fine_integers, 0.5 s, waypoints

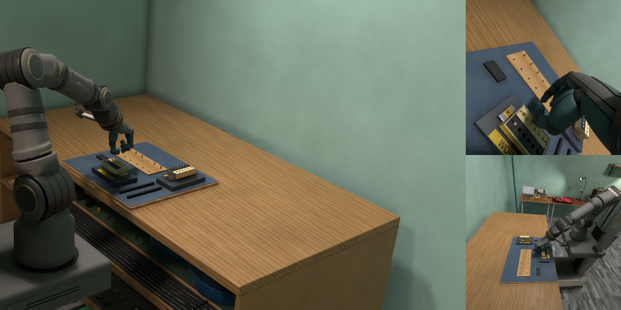R 425 244 66, 0 0 -100, 99 17 0, 1, tips 15 29 90, 15 49 92, 5 37 59. Base. Camera -618 -1243 843, 65 66 -38, 73 -67 10
42544,24392,6584,20219,24025,-49,117,1457,2935,9017,1510,4947,9202,529,3676,5883,0,0,0

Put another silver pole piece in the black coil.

52344,23229,4167,20223,24013,61,174,1465,2960,9016,1487,5016,9202,531,3689,6183,-3,-12,0
